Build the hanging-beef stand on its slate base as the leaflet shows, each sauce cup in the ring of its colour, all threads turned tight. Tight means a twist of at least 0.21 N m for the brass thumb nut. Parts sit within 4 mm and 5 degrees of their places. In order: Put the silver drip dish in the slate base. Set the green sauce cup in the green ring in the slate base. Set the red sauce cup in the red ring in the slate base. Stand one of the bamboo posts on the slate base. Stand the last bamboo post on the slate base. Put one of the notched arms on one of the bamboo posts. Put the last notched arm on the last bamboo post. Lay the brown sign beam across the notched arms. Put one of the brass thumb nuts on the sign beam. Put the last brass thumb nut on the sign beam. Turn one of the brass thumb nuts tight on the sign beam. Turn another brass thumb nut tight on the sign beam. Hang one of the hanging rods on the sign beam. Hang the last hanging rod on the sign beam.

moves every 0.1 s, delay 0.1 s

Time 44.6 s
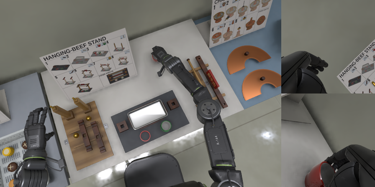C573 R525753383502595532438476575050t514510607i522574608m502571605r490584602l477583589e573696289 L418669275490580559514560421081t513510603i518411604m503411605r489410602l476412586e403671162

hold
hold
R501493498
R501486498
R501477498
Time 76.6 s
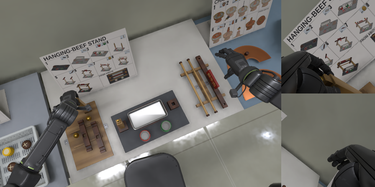C573 R579668330488594532468466588081t509488602i518586605m503584605r490584602l477583589e647632244 L427710304500600500538500407018t515474606i520443605m503444604r490431602l477430592e408657213

hold
L500492499
L500483499e497491501
L500470499
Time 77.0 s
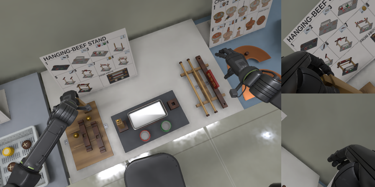C573 R579668330488594532468466588081t509488602i518586605m503584605r490584602l477583589e647632244 L428710304500600499538499407018t513473606i520443605m503443604r490431602l477430592e408657213

L503461499
L514461500500505500500
L528467500500511500500
L543478501499517500500
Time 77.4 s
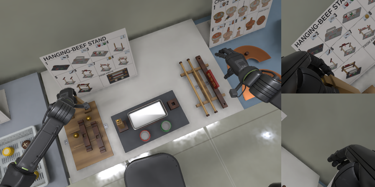C573 R579668330488594532468466588081t509488602i518586605m503584605r490584602l477583589e647632244 L429699305500600500537500407018t513474607i520443605m503443604r490431602l477430592e406653213

L554486501499521500500
L562492502499524500500
L565495502499525500500e514503525
L567496501499525500500e516502528
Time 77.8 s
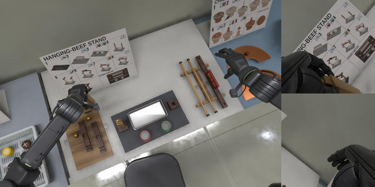C573 R579668331488594532468466588081t509488602i518586605m503584605r490584602l477583589e647632244 L444694306499600499516499401018t512474607i520443605m503443604r490431602l477430592e408653218

L566497501499525500500
L564498501499525500500
L562498501499525500500
L562498501499525500500
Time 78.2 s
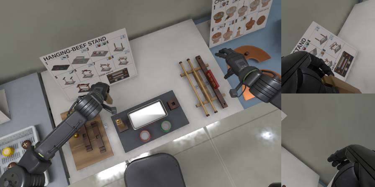C573 R579668331488594532468466588081t509488602i518586605m503584605r490584602l477583589e647632244 L468693307498600498485497401018t512474607i520443605m503443604r490431602l477430592e416654230

L562499501499525500500
L562499502499525499500
L563499502499525499500e532500530
L561500501499525499500
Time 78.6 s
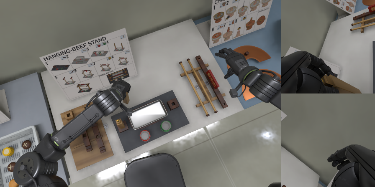C573 R580668331488594532468466588081t509488602i518586605m503584605r490584602l477583589e647632244 L489693308497600496458496410018t512474607i520443605m503443604r490431602l477430592e425655240

L561501501500525500500
L561502501500525500500
L563504501500525500500
L564506501499525499500
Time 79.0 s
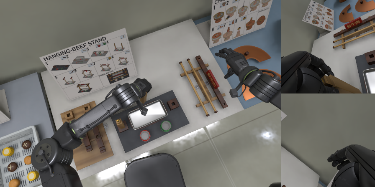C573 R580668331488594532468466588081t509488602i518586605m503584605r490584602l477583589e647631244 L509694309496600496434494425018t512474607i520443605m503443604r490431602l477430592e438655249

L563507501499524499500
L559508501500523499500
L553508500500521500500
L546507500500518500500
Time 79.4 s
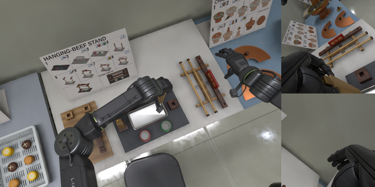C573 R580668331488594532468466588081t509488602i518586605m503584605r490584602l477583589e647631244 L529697310495600496416494446018t512474607i520443605m503443604r490431602l477430592e454656256

L539506500500515500500e539496510
L531504499500512499500e531493508
L523503499500510499500e523489507
L514501499
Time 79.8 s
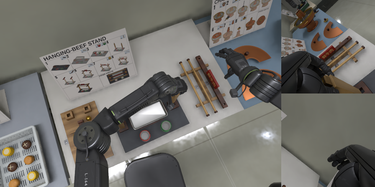C573 R580668331488594532468466588081t509488602i518586605m503584605r490584602l477583589e647632244 L542699311494600496408493461018t512474607i520443605m503443604r490431602l477430592e465654259

L507500499
L502499499501501500500
hold
hold
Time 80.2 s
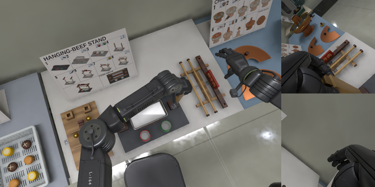C573 R580668331488594532468466588081t509488602i518586605m503584605r490584602l477583589e647632244 L545699311495600496407494465018t512474607i520443605m503443604r490431602l477430592e467653260

hold
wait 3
L498499498
hold
hold
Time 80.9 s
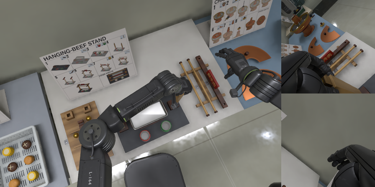C573 R580668331488594532468466588081t509488602i518586605m503584605r490584602l477583589e647632244 L545699311494600497407494465018t512474607i520443605m503443604r490431602l477430592e466653260

hold
hold
L500499498500498500500
L501500498499496501500e504495502
L501502498499495502500
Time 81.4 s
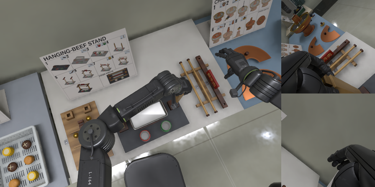C573 R580668331488594532468466588081t509488602i518586605m503584605r490584602l477583589e647632244 L545699311494600497407494464018t512474607i520443605m503443604r490431602l477430592e466653260

L501504498499495502500e504491503
L500505498499496502500e504494502
L500506498e504496502
L500506498
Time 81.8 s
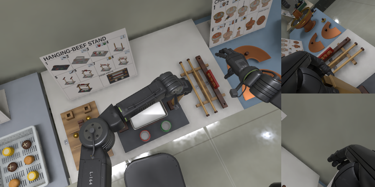C573 R580668331488594532468466588081t509488602i518586605m503584605r490584602l477583589e647632244 L545701311492600495409491459018t512474607i520443605m503443604r490431602l477430592e467651260

L499507498
L499506498
L499506498
L500506498
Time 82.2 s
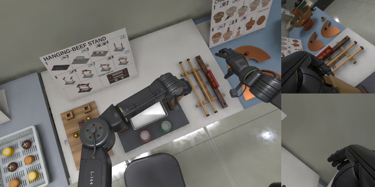C573 R580668331488594532468466588081t509488602i518586605m503584605r490584602l477583589e647632244 L545703311492600494409490459018t512474607i520444605m503443604r490431602l477430592e467651260

L500506499
L500506499
L499506499
L499507498
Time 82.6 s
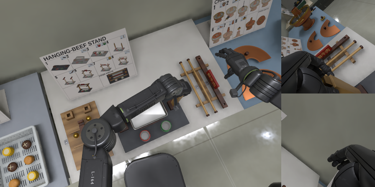C573 R580668331488594532468466588081t509488602i518586605m503584605r490584602l477583589e647632244 L545706311492600494409490459018t512474607i520444605m503443604r490431602l477430592e468653260

L499507498
L499506498
hold
hold
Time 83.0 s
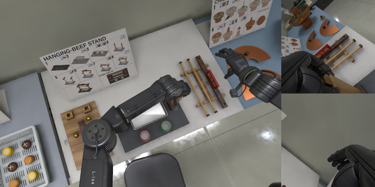C573 R580668331488594532468466588081t509488602i518586605m503584605r490584602l477583589e647632244 L545708311492600494409490459018t512474607i520444605m503443604r490431602l477430592e468654260

hold
Lt498485496i500498500m500499499
Lt494517498i500489500m500491499
Lt495519498
Lt497522498i500490499m501491498
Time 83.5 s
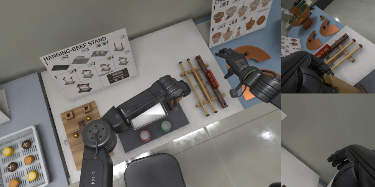C573 R580668331488594532468466588081t509488602i518586605m503584605r490584602l477583589e647632244 L545708311492600495409490459027t509477606i520437605m503438603r490431602l477430592e468654260

Lt498515497i499493499m500491500
Lt498504499i499497501m500496502
Lt498498500i499500501
Lt499495500i499502501m500502502
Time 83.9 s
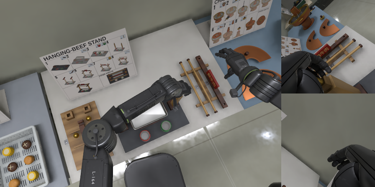C573 R580668331488594532468466588081t509488602i518586605m503584605r490584602l477583589e647632244 L545708311492600495409490459053t506495604i519429605m503429604r490431602l477430592e468654260

Lt500495500
hold
hold
Lt500499500
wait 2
L499492499
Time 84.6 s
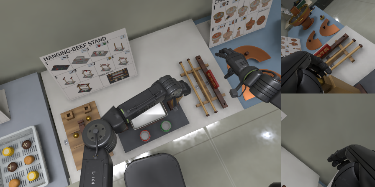C573 R580668331488594532468466588081t509488602i518586605m503584605r490584602l477583589e647632244 L545708311492600495409490459046t506489604i518431605m503431605r490431602l477430592e468654260

L500483499
L500471499
L500461499
L498449499e495472506
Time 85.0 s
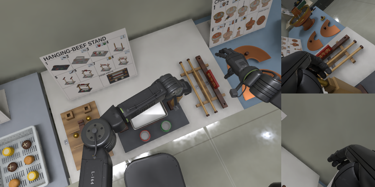C573 R580668331488594532468466588081t509488602i518586605m503584605r490584602l477583589e647632244 L545703311492600495409490459046t506489604i518431605m503431605r490431602l477430592e467651260

L493444497e490466506
L476454490501501500500e471472501
L457470482502501500500e452483494
L442485476502501500500e439493486
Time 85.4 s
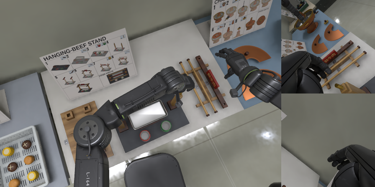C573 R580668331488594532468466588081t509488602i518586605m503584605r490584602l477583589e647632244 L542687310492600496409491459046t506489604i518431605m503431605r490431602l477430592e459642261

L434493473502500501500
L432497472502500501500
L433499472502501501500
L433500472502501501500
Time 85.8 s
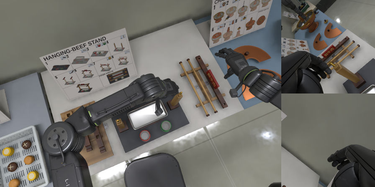C573 R579668331488594532468466588081t509488602i518586605m503584605r490584602l477583589e647632244 L521684302492600499409492459046t506489604i518431605m503431605r490431602l477430592e438641253

L433500472502501501500e443500460
L432500472502501501500e446498456
L432500472502501501500e449496452
L432500471502501501500
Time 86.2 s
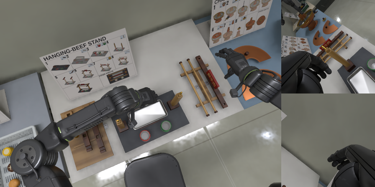C573 R580668331488594532468466588081t509488602i518586605m503584605r490584602l477583589e647632244 L500684293491600503409493460046t506489604i518431605m503431605r490431602l477430592e420641239

L432501471502501501500
L433504472502500501500
L433509473502500501500
L436518473503501501500
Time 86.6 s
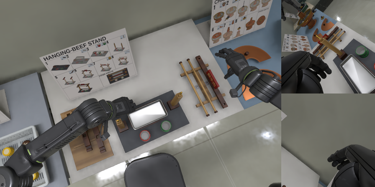C573 R580668330488594532468466588081t509488602i518586605m503584605r490584602l477583589e647632244 L479684284490599506409494460046t506489604i518431605m503431605r490431602l477430592e406640220

L439527474503501501500
L444538477503501501500
L449546479503500501500
L454552481503500501500
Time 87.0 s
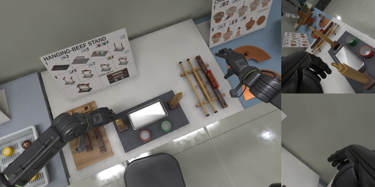C573 R579668330488594532468466588081t509488602i518586605m503584605r490584602l477583589e647632244 L459694277490599510408495461046t506489604i518431605m503431605r490431602l477430592e400642202

L458554482503500502500
L459555482503501502500
L461554482e499506483
L463551483503501501500e500506488
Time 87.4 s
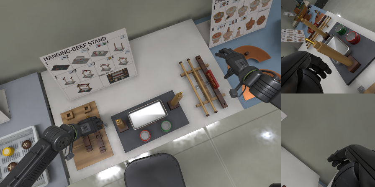C573 R579668330488594532468466588081t509488602i518586605m503584605r490584602l477583589e647632244 L446711271489598513408495461046t506489604i518431605m503431605r490431602l477430592e400644193

L466547485e500505491
L470541487503500501500
L475534489
L480528491502500501500
